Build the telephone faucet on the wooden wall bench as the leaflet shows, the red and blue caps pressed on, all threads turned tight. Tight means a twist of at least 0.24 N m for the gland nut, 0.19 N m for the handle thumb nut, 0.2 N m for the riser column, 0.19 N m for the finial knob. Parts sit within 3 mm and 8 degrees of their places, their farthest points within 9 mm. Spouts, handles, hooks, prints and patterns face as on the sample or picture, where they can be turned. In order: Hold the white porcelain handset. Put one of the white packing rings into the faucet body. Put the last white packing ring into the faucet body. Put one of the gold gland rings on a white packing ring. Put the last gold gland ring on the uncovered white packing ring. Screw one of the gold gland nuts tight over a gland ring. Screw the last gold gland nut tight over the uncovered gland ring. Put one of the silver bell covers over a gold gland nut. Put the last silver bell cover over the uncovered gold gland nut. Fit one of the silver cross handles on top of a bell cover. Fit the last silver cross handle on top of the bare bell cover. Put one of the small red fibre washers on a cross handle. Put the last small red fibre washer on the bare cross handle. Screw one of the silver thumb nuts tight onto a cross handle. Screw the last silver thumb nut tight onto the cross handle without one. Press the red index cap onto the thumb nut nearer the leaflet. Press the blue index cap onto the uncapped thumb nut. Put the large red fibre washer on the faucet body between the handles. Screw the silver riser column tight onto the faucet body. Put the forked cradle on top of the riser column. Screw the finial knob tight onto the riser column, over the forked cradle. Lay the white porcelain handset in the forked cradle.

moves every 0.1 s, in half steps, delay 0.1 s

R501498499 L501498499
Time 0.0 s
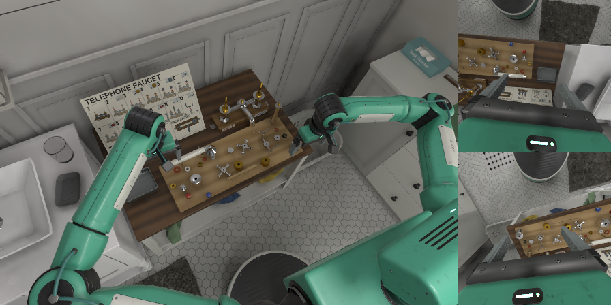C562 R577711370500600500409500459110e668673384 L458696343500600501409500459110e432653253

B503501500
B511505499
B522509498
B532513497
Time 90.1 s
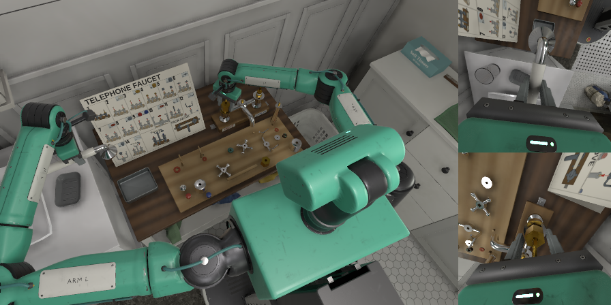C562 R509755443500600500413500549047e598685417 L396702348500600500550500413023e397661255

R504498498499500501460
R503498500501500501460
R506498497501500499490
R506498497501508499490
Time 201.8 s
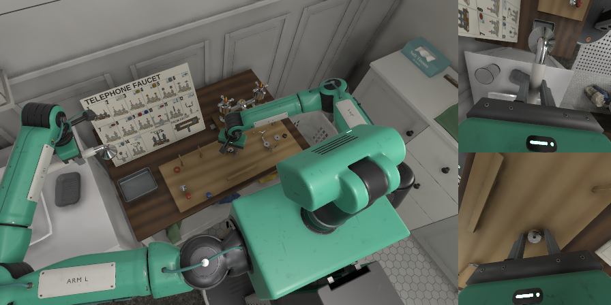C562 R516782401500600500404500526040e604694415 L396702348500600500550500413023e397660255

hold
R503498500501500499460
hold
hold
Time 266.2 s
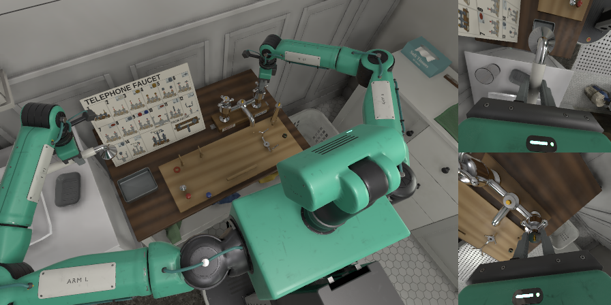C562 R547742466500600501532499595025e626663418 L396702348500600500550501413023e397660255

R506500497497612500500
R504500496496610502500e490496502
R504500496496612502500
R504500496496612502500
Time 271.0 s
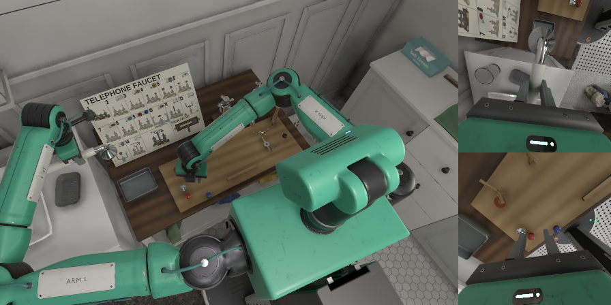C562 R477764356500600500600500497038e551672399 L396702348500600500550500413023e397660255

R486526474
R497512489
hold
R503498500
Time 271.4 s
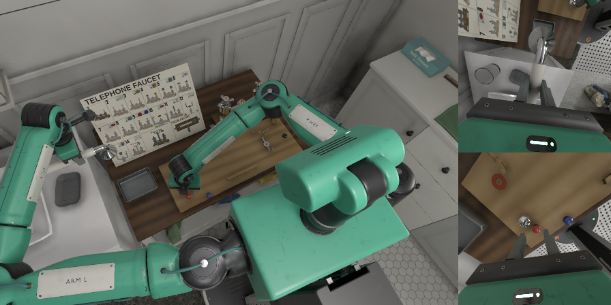C562 R472771348500600500600500499038e545677394 L396702348500600500550500413023e397660255

hold
hold
hold
hold
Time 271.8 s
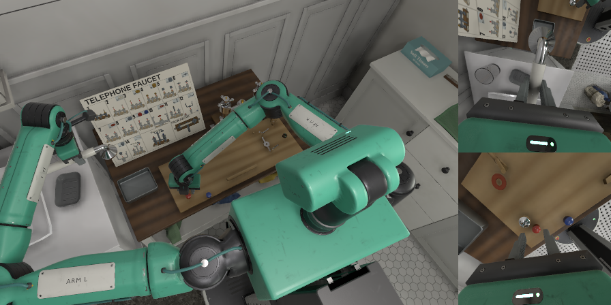C562 R472771348500600500600500499038e545677394 L396702348500600500550500413023e397660255

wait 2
R504504498
R504512496
R507524493e501528496
R507534493e507548495
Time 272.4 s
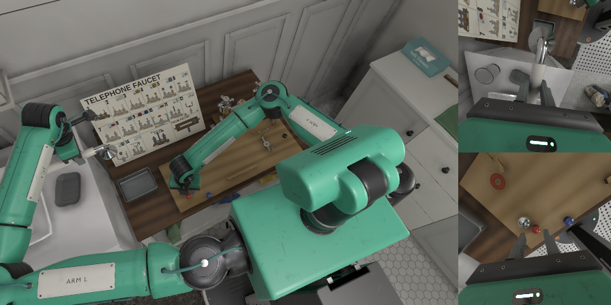C562 R472773348500600500600500499038e545680393 L396702348500600500550500413023e397660255

R507536495e504546493
R504532498
R503524500
R501512499
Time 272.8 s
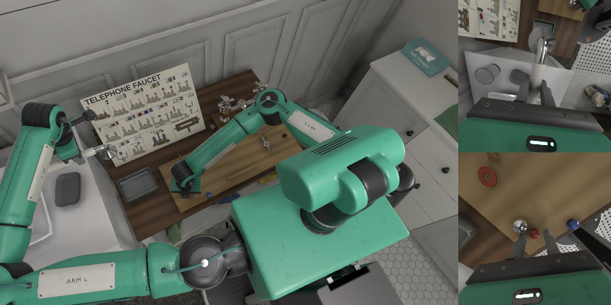C562 R473780347500600500600500499038e546686392 L396701348500600500550500413023e397660255

R503504497
hold
hold
hold
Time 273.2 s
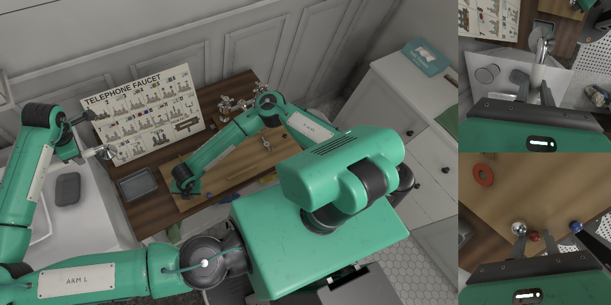C562 R473782347500600500600500499038e546688392 L396702348500600500550500413023e397660255

R503498500501500501462
hold
R501498499500500500500
hold
R501492499
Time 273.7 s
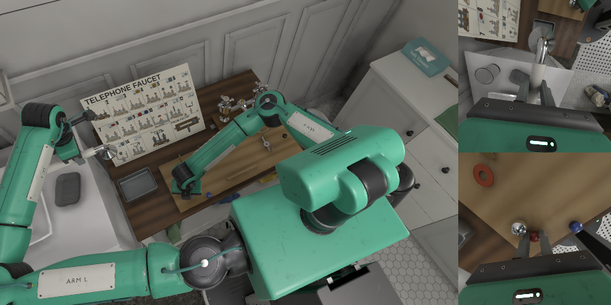C562 R473782347500600500600500499020e546688392 L396702348500600500550500413023e397660255

R503480500
R504458501
R504432501
R504414504
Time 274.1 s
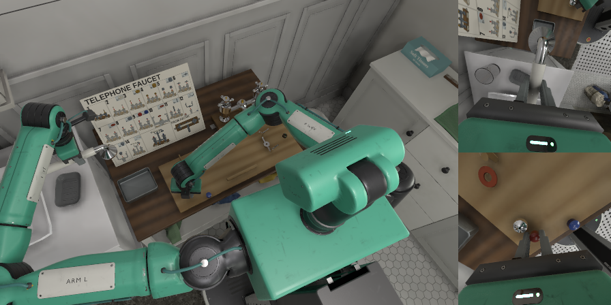C562 R473777347500600500600500499020e546685393 L396702348500600500550500413023e397660255

R506402508
R508398512
R511396518
R514400526
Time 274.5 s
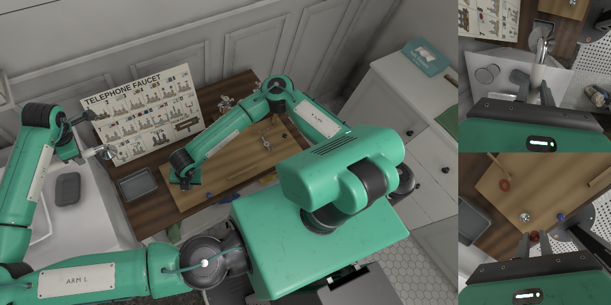C562 R474754350500600500600500499020e550669399 L396702348500600500550500413023e397660255

R517406535
R522414547
R527428563
R531448578
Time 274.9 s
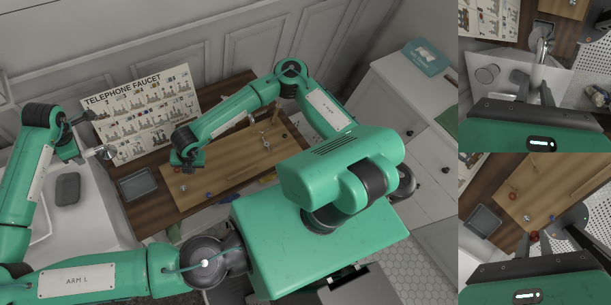C562 R477734359500600500600500499020e560659405 L396702348500600500550500413023e397660255

R536472588
R538488592
R538496592
R538498592501500501500
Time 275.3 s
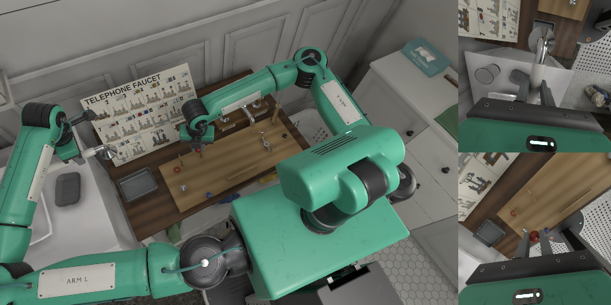C562 R484729376500600500600500499020e570657410 L396702348500600500550500413023e397660255

R538500595
R538500595
R539498596
R538498595e544498511
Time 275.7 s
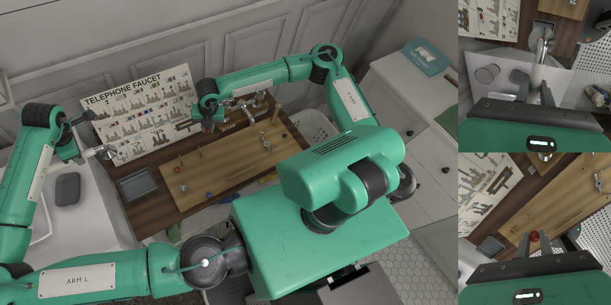C562 R492729398499600500600501499020e583658415 L396702348500600500550500413023e397660255

R538498592
R538498595
R539500593
R538498592
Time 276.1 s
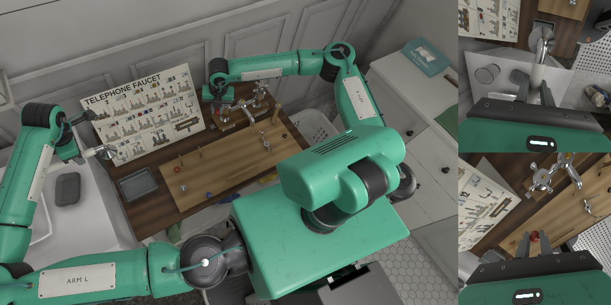C562 R500729419500600500600500499020e593658417 L396702348500600500550500413023e397660255

R535498589
R531498575
R523498549
R514498526
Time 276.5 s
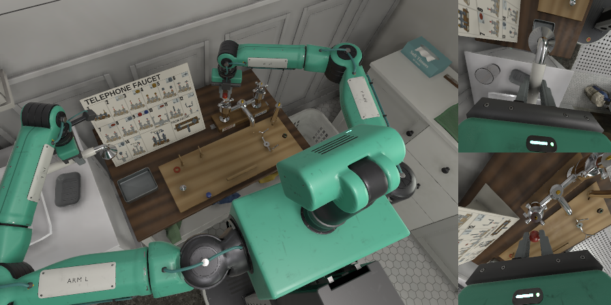C562 R507729439499600500600501499020e599659418 L396702348500600500550500413023e397660255

hold
hold
hold
hold
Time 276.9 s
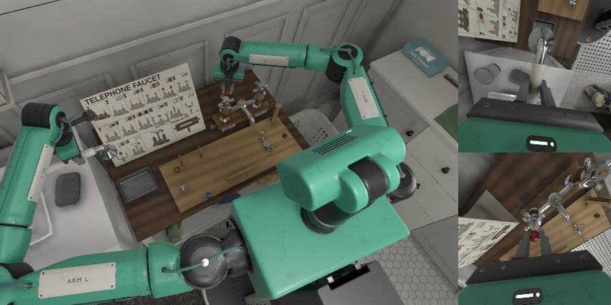C562 R508729442500600500600500499020e599659418 L396702348500600500550500413023e397660255

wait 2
R503504500
R503510503
R503518503
R503526503
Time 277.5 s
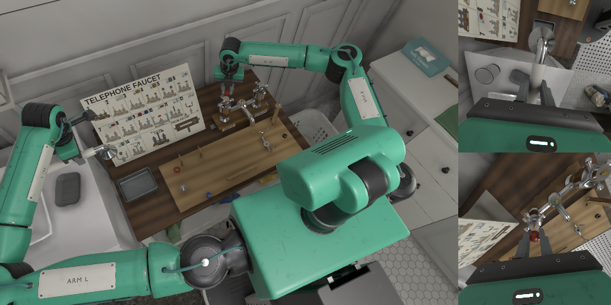C562 R508730443500600500600500499020e599660418 L396702348500600500550500413023e397660255

R501530501500500500500
R503528500
R503520497
R503512497
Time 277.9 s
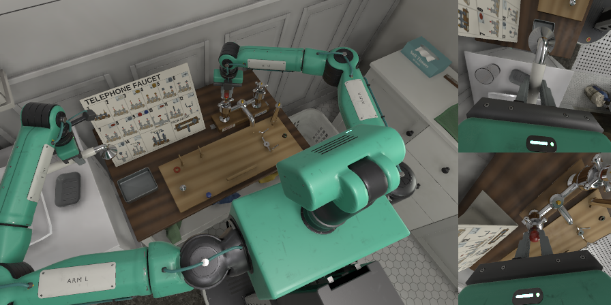C562 R508737444500600500600500499020e598664418 L396702348500600500550500413023e397660255

R503506500500500500500
hold
hold
R504502498
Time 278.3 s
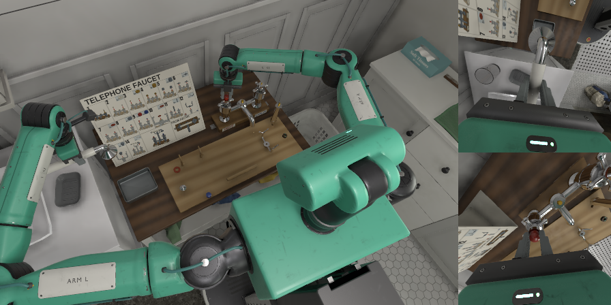C562 R508738443500600500600500499020e598665418 L396702348500600500550500413023e397660255

R504506498
R503512500
R501520499
R503530500
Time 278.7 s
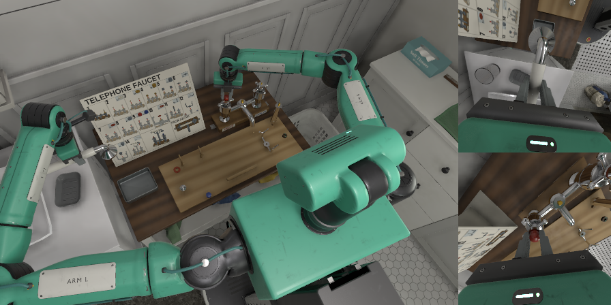C562 R508739443500600500600500499020e598665418 L396701348500600501550501413023e397660255

R503538500
R503542500
R503546500
hold
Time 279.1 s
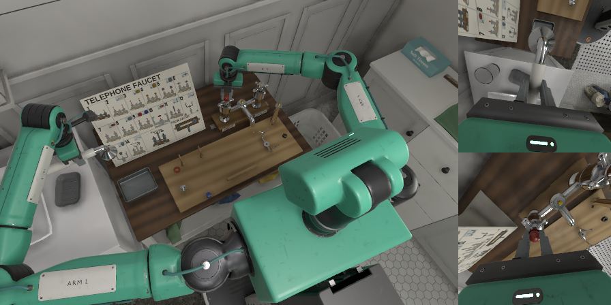C562 R508739443500600501600500499020e597666418 L397701347500600501550501413023e397660256

hold
hold
hold
R503534500
R503522500
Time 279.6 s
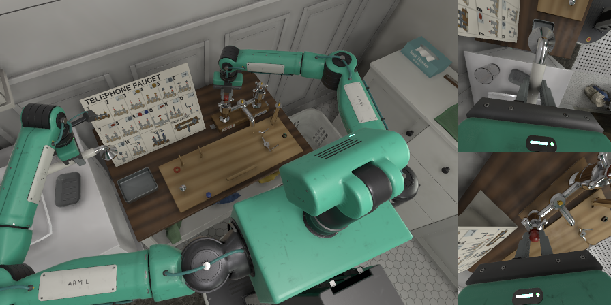C562 R508739443500600500600500499020e597666418 L397701347500600501550501413023e397660256

R503510500
R503498500
R503496500
hold
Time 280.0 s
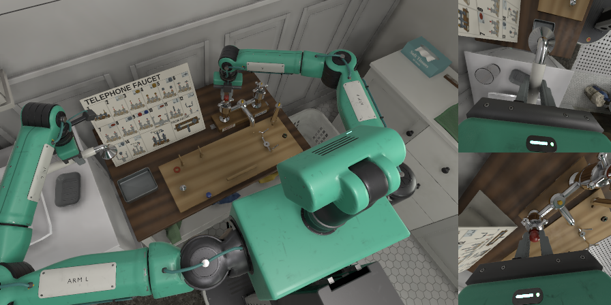C562 R508739443500600500600500499020e597666418 L396702348500600500550500413023e397660256

hold
hold
hold
R503496500500500500513
hold
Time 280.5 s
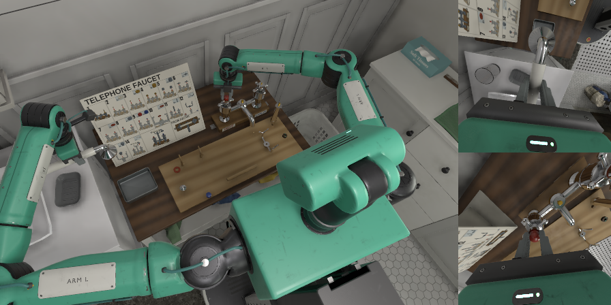C562 R508739443500600500600500499020e598665418 L396701348500600500550500413023e397660255

hold
hold
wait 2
R503482497
R503464494
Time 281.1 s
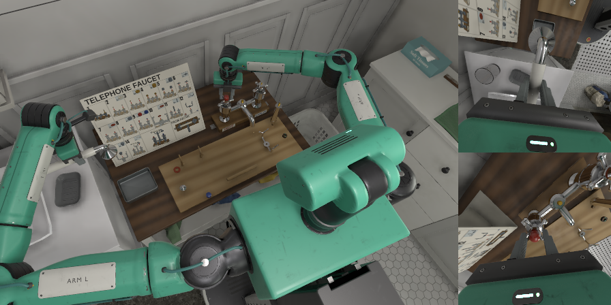C562 R508739443500600500600500499033e598665418 L396701348500600500550500413023e397660255

R501456479
R497462459
R495490435e496486499
R491518415
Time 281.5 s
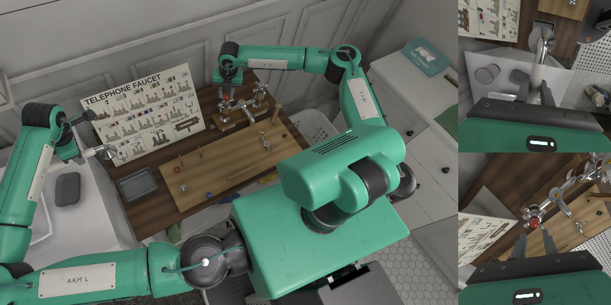C562 R507731435500600500600500499033e599660418 L396702348500600500550500413023e397660255

R488536404
R488542401
R489542400
R487540399
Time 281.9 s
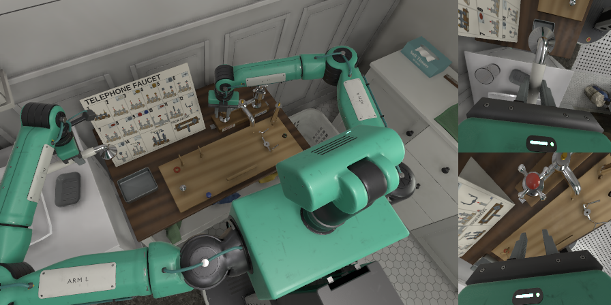C562 R504739416500600500600500499033e597662418 L396701348500600500550500413023e397660255

R489540400
R489542400
R488542401
R488540401
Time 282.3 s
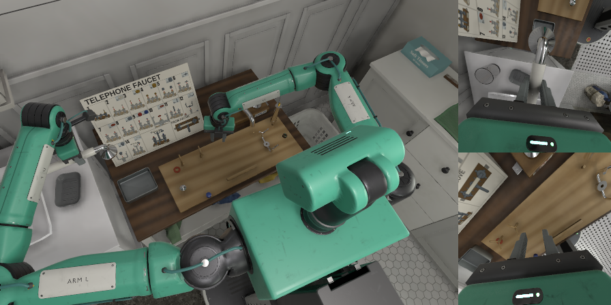C562 R500750391500600500600500499033e587668416 L396701348500600500550500413023e397660255

R488540401
R489542400e443528480
R487542399
R487540399
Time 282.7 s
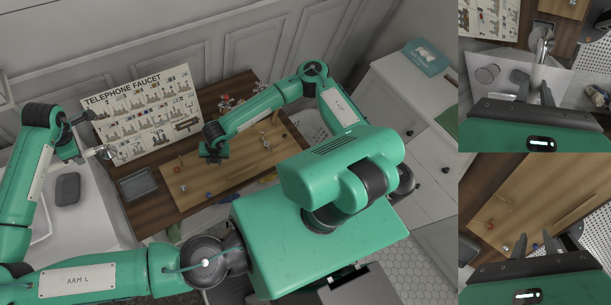C562 R497758372500600500600500499033e578673413 L396701348500600500550500413023e397660255

R489540403
R489538411
R493534437
R497526465
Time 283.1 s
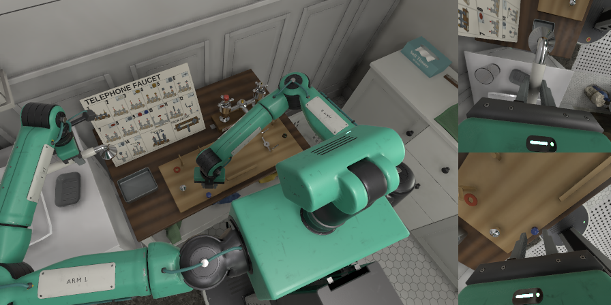C562 R494768352500600500600500500033e565681407 L396702348500600500550500413023e397660255

R501514484
hold
hold
hold
hold
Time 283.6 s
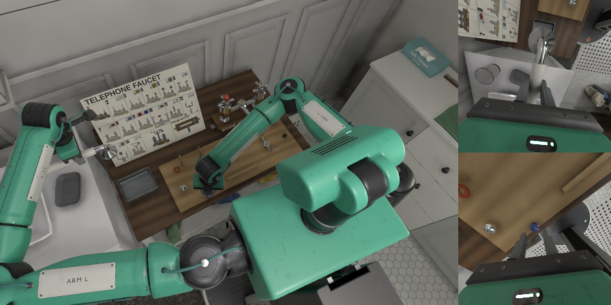C562 R494770349500600500600500499033e562684405 L396702348500600500550500413023e397660255

hold
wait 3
R503506500
R503514500
R503526500
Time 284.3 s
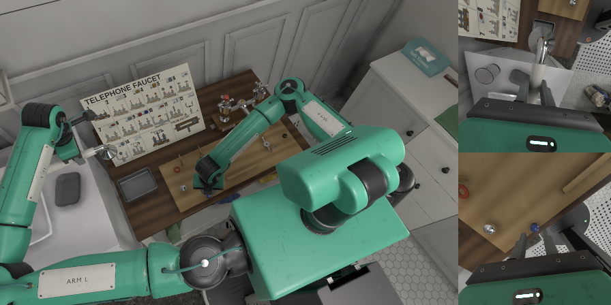C562 R494772349500600500600500499033e562685405 L396702348500600500550500413023e397660255

R501536499
R501536499
R503532500e495514493
R503522500
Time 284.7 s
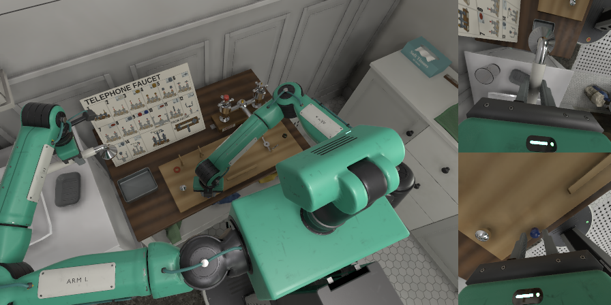C562 R494779349500600500600500500033e562689403 L396702348500600500550500413023e397660255

R503512500
hold
hold
R501498499
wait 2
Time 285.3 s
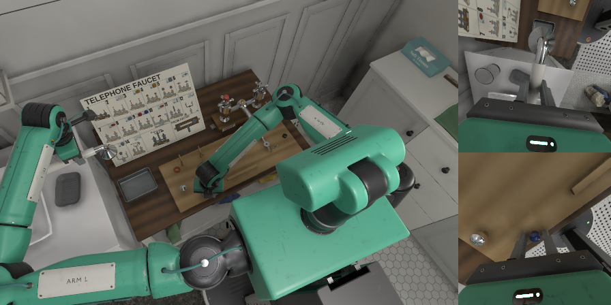C562 R494782349500600500600500500033e562690403 L396702348500600500550500413023e397660255

hold
R504498498500500500467
hold
hold
hold
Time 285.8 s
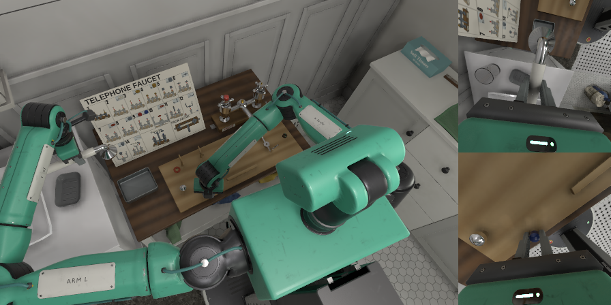C562 R494782349500600500600500500020e562690403 L396702348500600500550500413023e397660255

R503492503
R506482505
R514470524
R528464553
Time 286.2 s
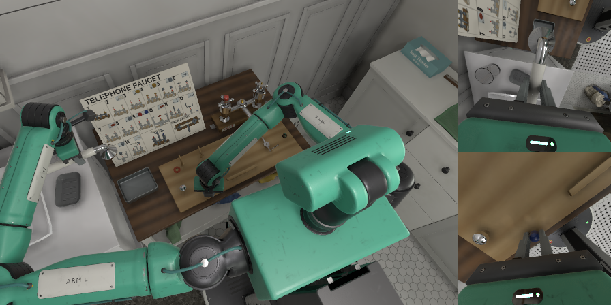C562 R494779350500600500600500500020e562689403 L396702348500600500550500413023e397660255

R537462575
R542460588
R546458592
R546458592e572454531
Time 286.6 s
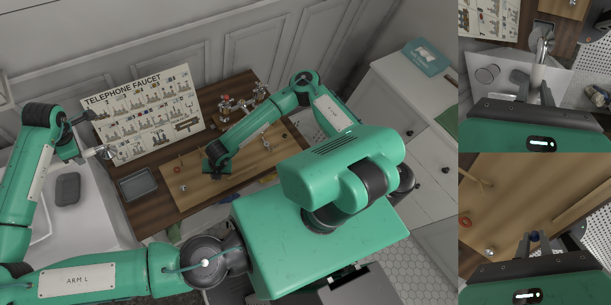C562 R502771368500600500600500499020e575682411 L396702348500600500550500413023e397660255

R543460589
R543460589
R545460590
R546458592
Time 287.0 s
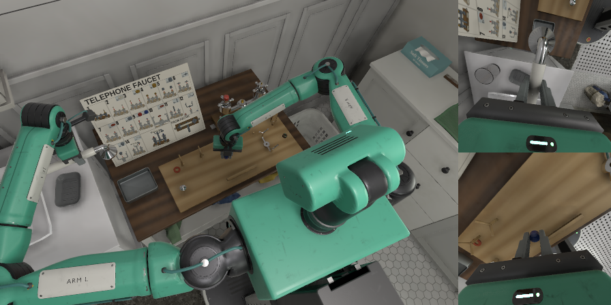C562 R512762388500600500600500499020e592673417 L396702348500600500550500413023e397660255

R546460592
R545460590
R543460592
R543460592e551474501 Le500498506
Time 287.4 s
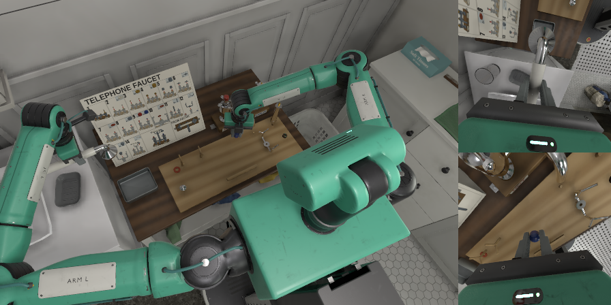C562 R521753409500600500600500499020e608666419 L396701348500600500550500413023e397660255

R545460590e545474498
R545460590
R546458592
R546460592
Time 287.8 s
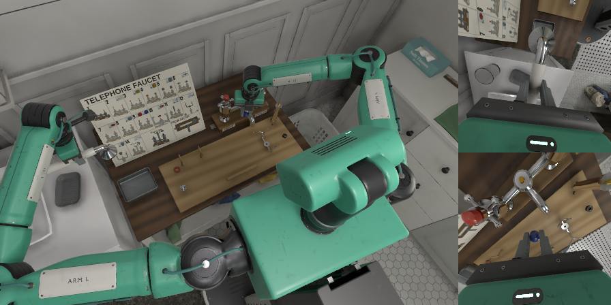C562 R532743432500600499600500499020e621660419 L396702348500600500550500413023e397660255

R543460592
R543460592
R545460590
R545460587501500501500
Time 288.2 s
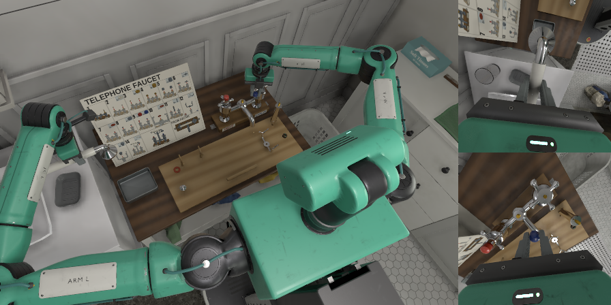C562 R540736451500600499600500499020e626659418 L396702348500600500550500413023e397660255

R537466572
R526476551
R515488528
R507494510
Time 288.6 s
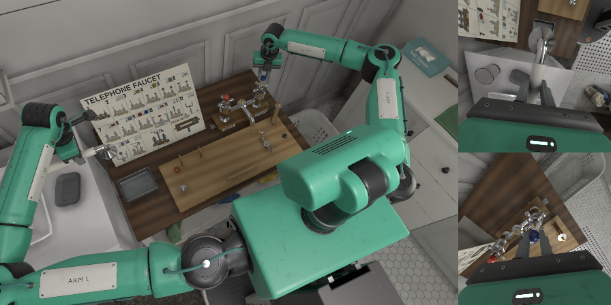C562 R547729466500600500600500499020e627657418 L396702348500600500550500413023e397660255

hold
hold
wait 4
R503504497
R503510497
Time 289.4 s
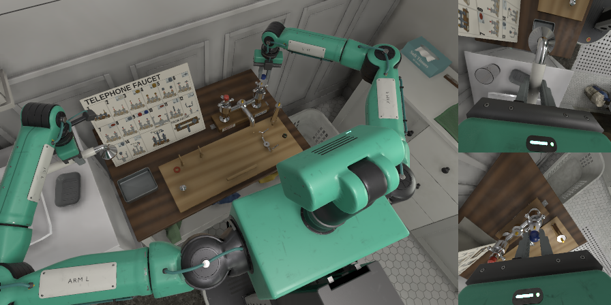C562 R547729466500600500600500499020e627658418 L396702348500600500550500413023e397660255

R503518500
R503524500e490508502
R504528498
R503526497
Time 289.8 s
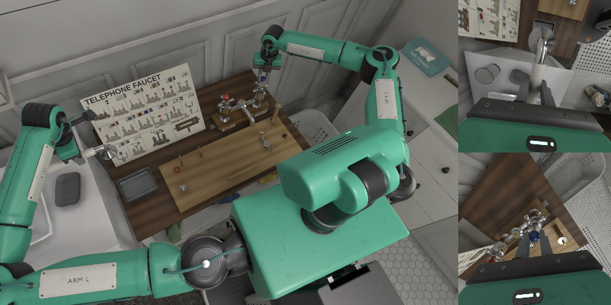C562 R547733466500600500600500499020e627659418 L396701348500600500550500413023e397660255

R503520497
R503512500
hold
hold
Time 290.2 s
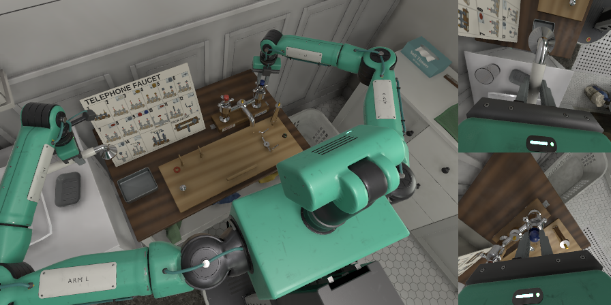C562 R547738466500600500600500499020e626661418 L396702348500600500550500413023e397660255

hold
R503502497
R503508497
R503514500
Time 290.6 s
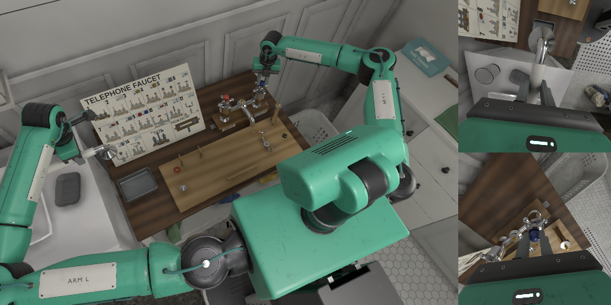C562 R547739466500600500600500499020e626661418 L396702348500600500550500413023e397660255

R503522500
R504532498
R504540498
R503544497
